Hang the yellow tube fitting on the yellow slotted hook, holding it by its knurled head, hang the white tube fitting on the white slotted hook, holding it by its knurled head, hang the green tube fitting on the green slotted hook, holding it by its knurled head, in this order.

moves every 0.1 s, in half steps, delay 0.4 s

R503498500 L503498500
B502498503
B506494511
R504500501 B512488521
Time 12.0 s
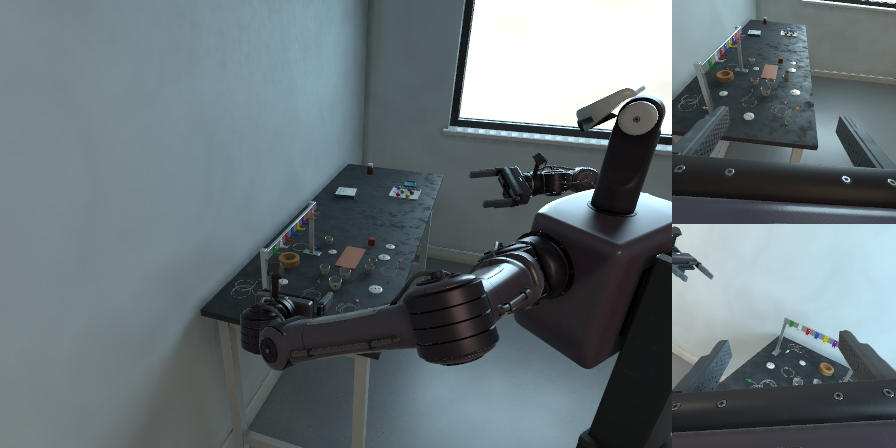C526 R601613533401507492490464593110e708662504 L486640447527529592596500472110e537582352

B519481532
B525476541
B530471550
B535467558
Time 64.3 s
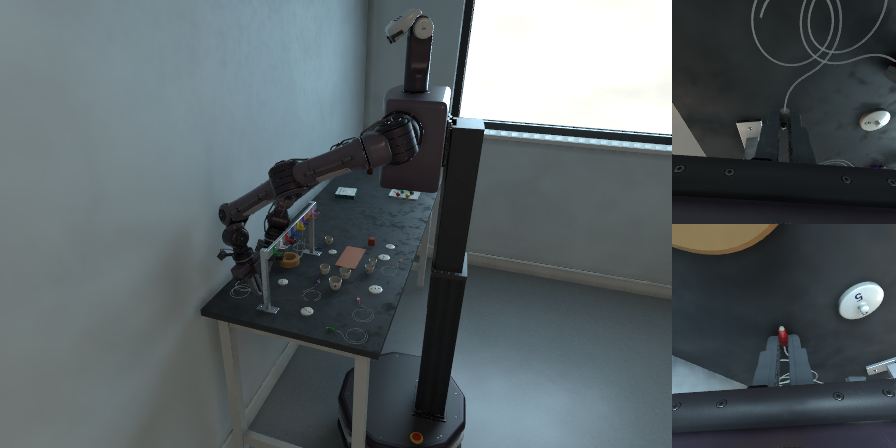C526 R437721581473589464571493430008e513625642 L438716551528596497542491590008e472604523

L484468435500500500500
L479464425
L478462419
L477460418499504504500
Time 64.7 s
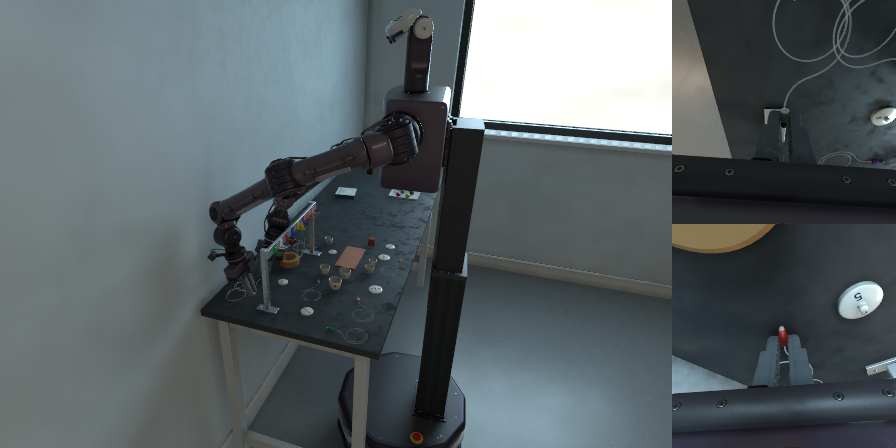C526 R437721581473589464571493430008e513625642 L435710542528596498535491593008e471601517

L476460415496508509500
L479460412495512511500
L481460411495514514500
L487460410494516515500
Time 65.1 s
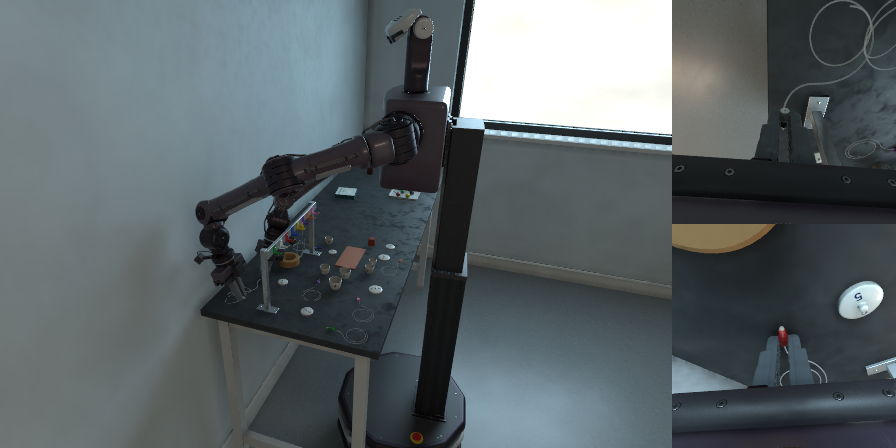C526 R437721581473589464571493430008e513625642 L430703526528596499535491593008e471596509

L492460407494516515500
L496460407494516515500
L500460405492514514500e533466445
L503460405492514514500
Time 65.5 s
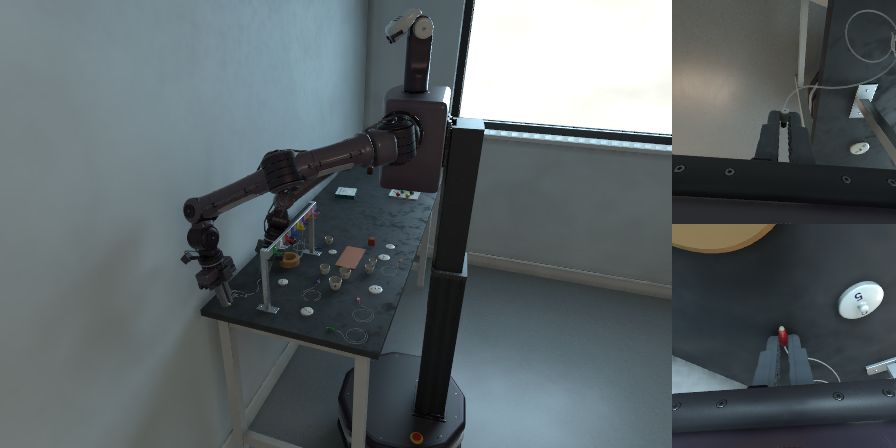C526 R437721581473589464571493430008e513625642 L424695507520598494543497590008e473588496

L504460403492516514500
L506460404491516513500e544490448
L506458404491514513500e547494454
L504458403491514513500e547500454
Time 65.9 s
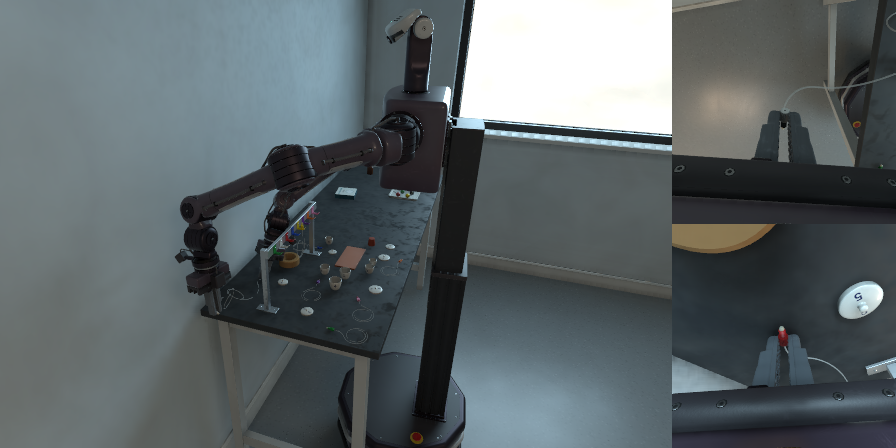C526 R437721581473589464571493430008e513625642 L422687486507599488553506584008e480580481

L504458403491516513500e550502459
L507460403489516512500
L506458404488514514500
L504460407488514514500
